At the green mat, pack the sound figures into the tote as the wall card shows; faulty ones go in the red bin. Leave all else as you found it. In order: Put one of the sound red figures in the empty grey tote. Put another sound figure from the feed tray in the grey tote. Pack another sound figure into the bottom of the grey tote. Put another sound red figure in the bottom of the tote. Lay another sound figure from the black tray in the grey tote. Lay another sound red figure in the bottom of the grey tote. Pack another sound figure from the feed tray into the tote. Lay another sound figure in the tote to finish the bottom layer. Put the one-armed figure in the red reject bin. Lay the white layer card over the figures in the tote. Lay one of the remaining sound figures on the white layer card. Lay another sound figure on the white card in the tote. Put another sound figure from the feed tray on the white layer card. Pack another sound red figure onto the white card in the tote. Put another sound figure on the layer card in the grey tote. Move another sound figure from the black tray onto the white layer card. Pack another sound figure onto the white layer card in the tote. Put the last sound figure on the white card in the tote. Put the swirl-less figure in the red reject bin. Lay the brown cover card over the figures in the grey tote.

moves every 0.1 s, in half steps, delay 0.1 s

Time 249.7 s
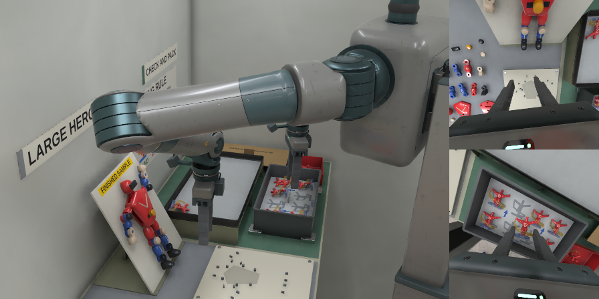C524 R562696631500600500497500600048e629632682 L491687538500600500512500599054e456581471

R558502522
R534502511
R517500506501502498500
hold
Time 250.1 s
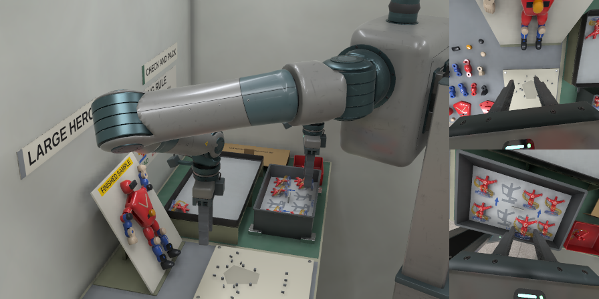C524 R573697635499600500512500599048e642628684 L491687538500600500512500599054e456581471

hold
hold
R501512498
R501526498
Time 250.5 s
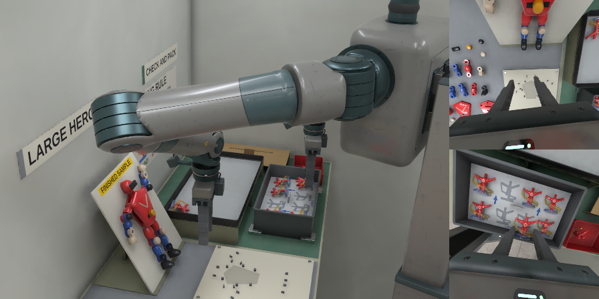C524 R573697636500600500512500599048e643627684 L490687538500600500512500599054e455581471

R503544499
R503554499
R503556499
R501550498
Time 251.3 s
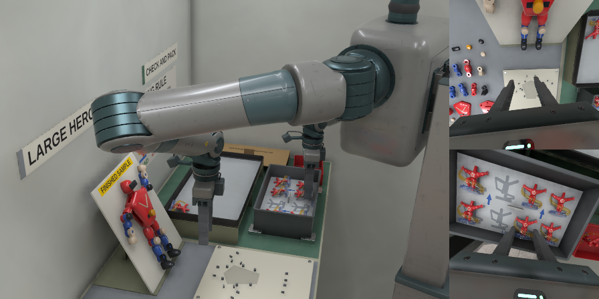C524 R573709636500600500512500599048e644632681 L491687538500600500512500599054e456581471

R503502499500500500506
hold
hold
hold
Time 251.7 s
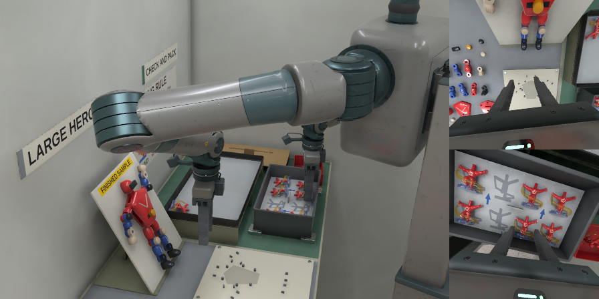C524 R573710636500600500512500599054e644632681 L491687538500600500512500599054e456581471

hold
R500482500
R500464500
R492436506501496503500
R478416514502490501500e471466528
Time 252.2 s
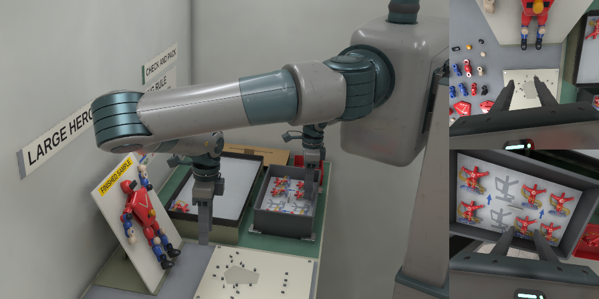C524 R573707636500600500512500599054e644631681 L491687538500600500512500599054e456581471

R446410535500474500500
R416416556500454500500
R389434572500438500500
R375450582500430500503
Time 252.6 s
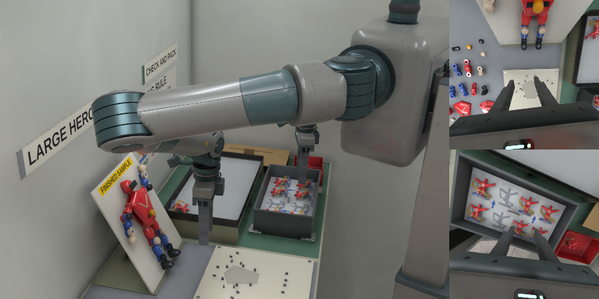C524 R565695641500600500498500600054e638626686 L491687538500600500512500599054e456581471

R368464586500426500500
R365474588500424500500
R362482589500422500500
R362486591500422500500
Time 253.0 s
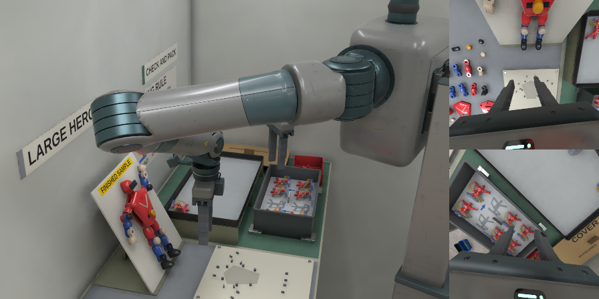C524 R545690654500600500460500592057e624620689 L490687538500600500512500599054e456581471

R362492591501422503500
R362494591501422503500
R362498591501422503500
R362500589501422503500
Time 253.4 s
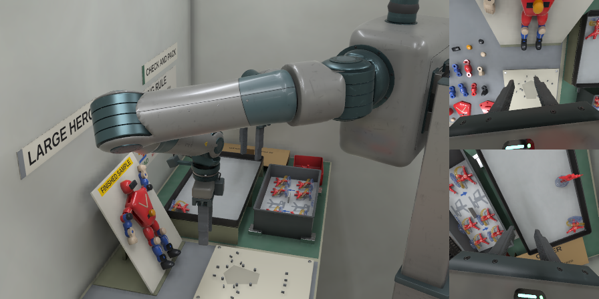C524 R524689668501600499427501568057e608616689 L490687538500600500512500599054e456581471

R365502588501424503500
R373504584501430503500
R386504576501442503500
R405506563503458503500
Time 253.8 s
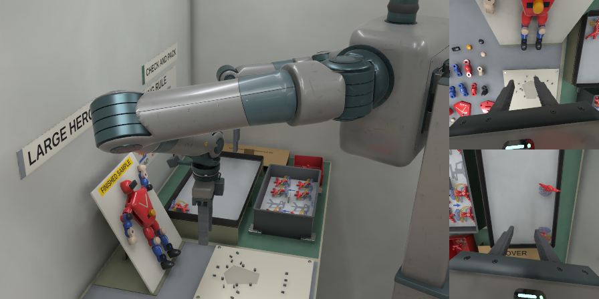C524 R503689681500600499407501536057e590612686 L490687538500600500512500599054e456581471

R431506548504474501500
R453504533
R475502519
hold
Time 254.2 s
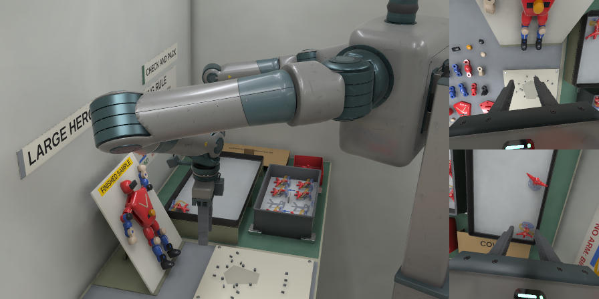C524 R492690689501600500402501521057e577609680 L490687538500600500512500599054e456581471

hold
hold
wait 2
R503512499
R504526499
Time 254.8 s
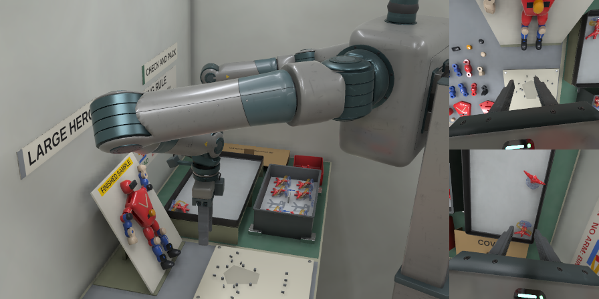C524 R491690690500600500402500521057e575609679 L490687538500600500512500599054e456581471

R504546499
R504558499
R503558499499500502500
R503552499
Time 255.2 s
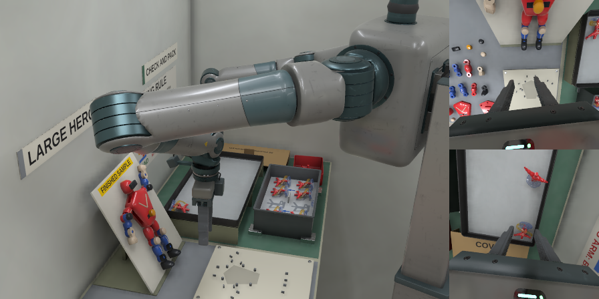C524 R491696690500600500402500521057e574611678 L490687538500600500512500599054e456581471

R503540499
R503526499
R503514499
hold
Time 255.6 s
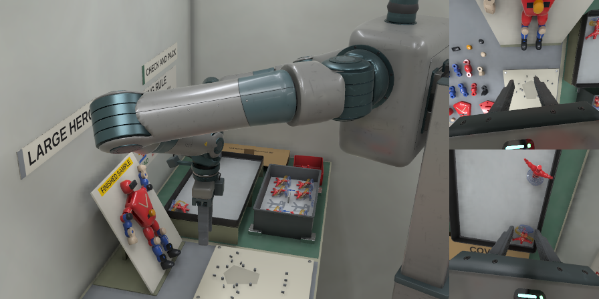C524 R491703690500600500402500521057e573615675 L490687538500600500512500599054e456581471

hold
hold
R503498499500500500487
hold
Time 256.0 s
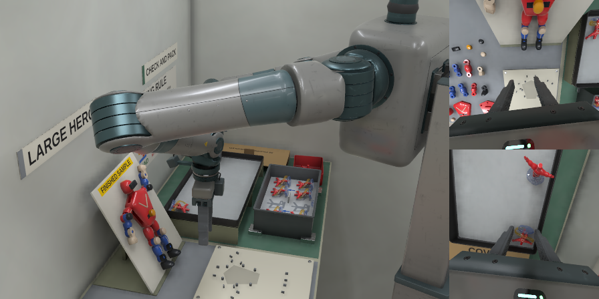C524 R491704690500600500402500521057e573615675 L490687538500600500512500599054e456581471

hold
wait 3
R503484499
R506470494500496500500
R527456471500486500500
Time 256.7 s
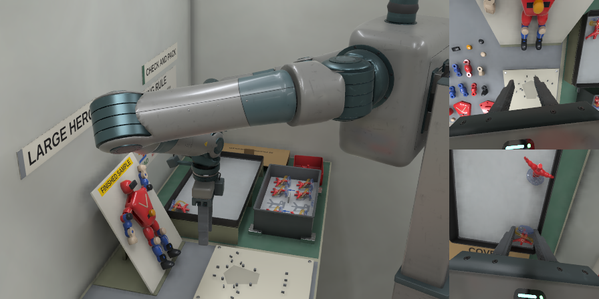C524 R491703689500600500402500521048e573615675 L490687538500600500512500599054e456581471

R553450444500470500500
R582454412500444500500
R603464387500420500500
R617476371499404497500
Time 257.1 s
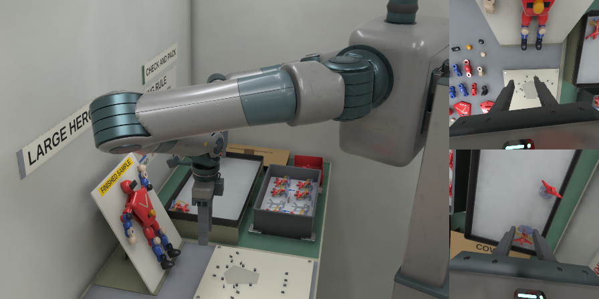C524 R498697681499600501400499504048e581613681 L490687538500600500512500599054e456581471

R624486364499396497500
R625494361497392497500
R625498361497392497500
R626502359499392497500
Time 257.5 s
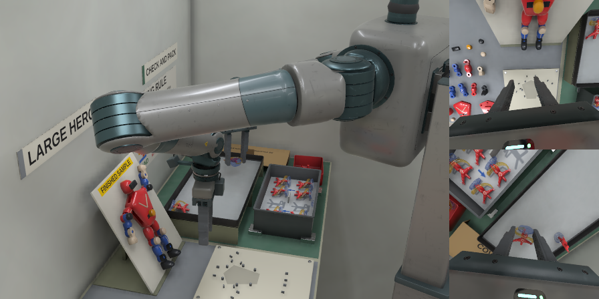C524 R516694661499600501412499453048e595612687 L491687538500600500512500599054e456581471

R625504361499392497500
R627508361499392497500
R621508366499396497500
R610510379499412497500
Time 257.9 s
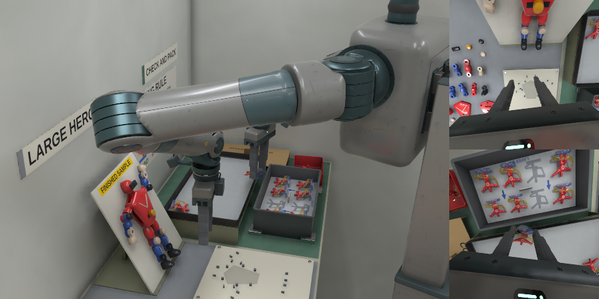C524 R534695641499600501451500413048e602613689 L491687538500600500512500599054e456581471

R595508395499430497500
R571506421498456499500
R550504445498474499500
R530502468
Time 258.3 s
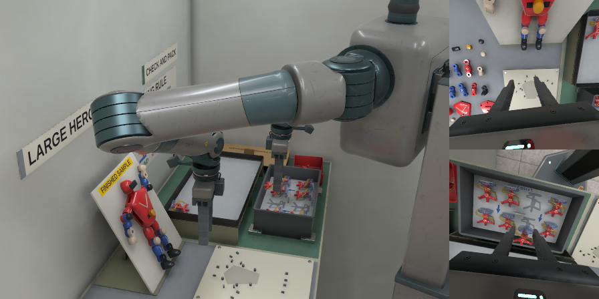C524 R547696625499600500484500401048e603616688 L491687538500600500512500599054e456581471

hold
hold
hold
hold
R500508500
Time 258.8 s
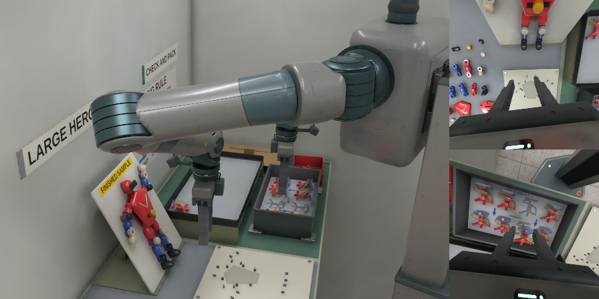C524 R550697622500600500488500401048e603617688 L490687538500600500512500599054e456581471

R500522500
R500540500
R500554500
R500556500
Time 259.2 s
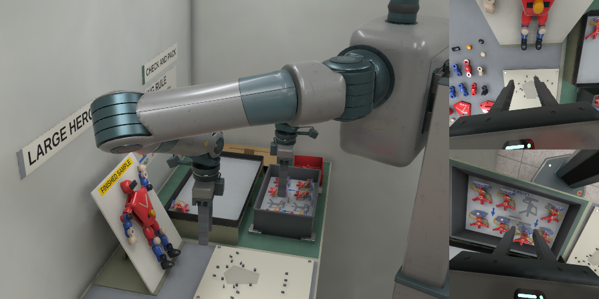C524 R550700622500600500488500401048e603618687 L490687538500600500512500599054e456581471

R500552500502500501500
R502540501
R503528499
hold
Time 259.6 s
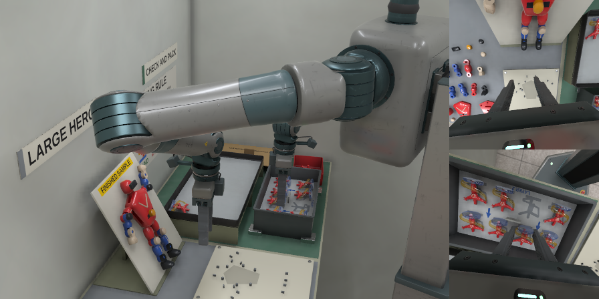C524 R550708622500600500488500401048e603622685 L490687538500600500512500599054e456581471

R503506499500500500510
R502500501500500500506
hold
hold
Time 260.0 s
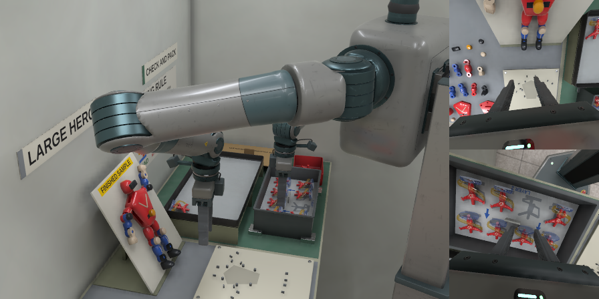C524 R550710622500600500488500401054e604623685 L490687538500600500512500599054e456581471

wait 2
R502482501
R498462499500502500500
R481438494499508502500
R458424486499518504500
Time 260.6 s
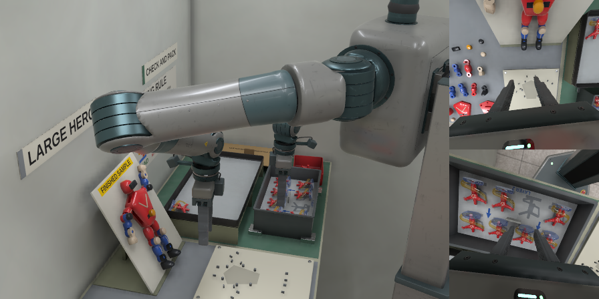C524 R549707623500600500487500401054e603622685 L490687538500600500512500599054e456581471

R417424476500542506500
R380432468499568510500
R351444460497590514500
R337456458497602516475
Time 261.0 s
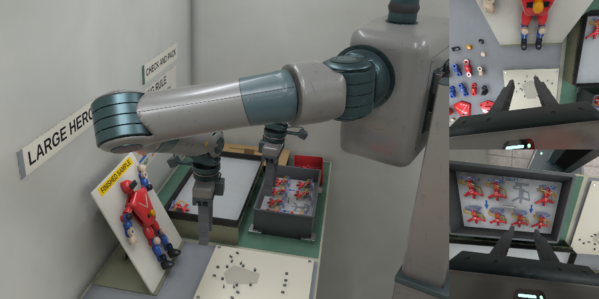C524 R537696619497600500466499406054e596620684 L491687538500600500512500599054e456581471

R329464455494606517500
R329470455492606518500
R327472455489606520500
R327476455487606521500e406538403
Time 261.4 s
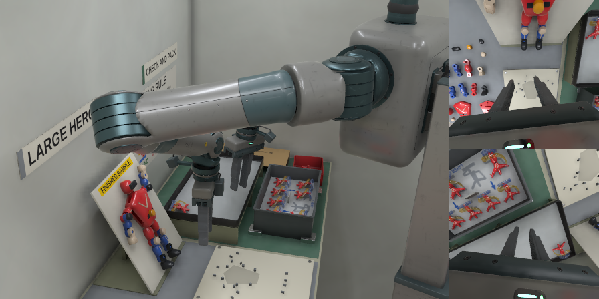C524 R511691613489599502422492438029e580625674 L490687538500600500512500599054e456581471

R329478455485606520500e408536397
R335482457485602520500e413530395
R353484461485586518500e421520402
R374488468489566515500
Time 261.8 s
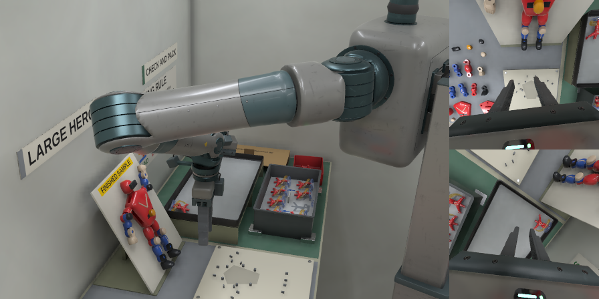C524 R485688606481598502402481489029e566630659 L490687538500600500512500599054e456581471

R406490477492542510500
R436494485
R465494492
R484496497501504504500
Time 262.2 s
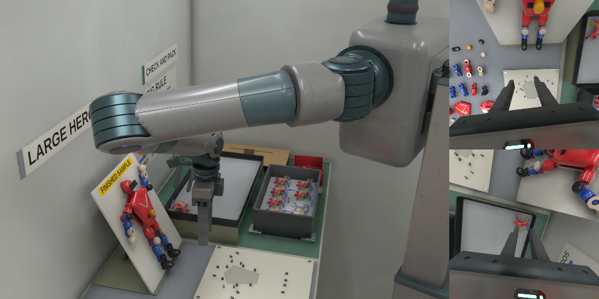C524 R470687602478597503403477513029e556630648 L490687538500600500512500599054e456581471

hold
R500498500
hold
hold
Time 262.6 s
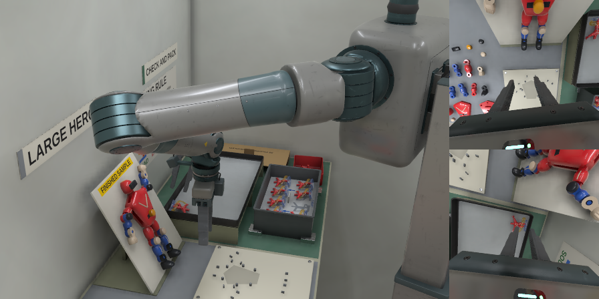C524 R468686602476597504404476514029e555630646 L490687538500600500512500599054e455581471

hold
R499510497
R496520492
R492536487
R489544484
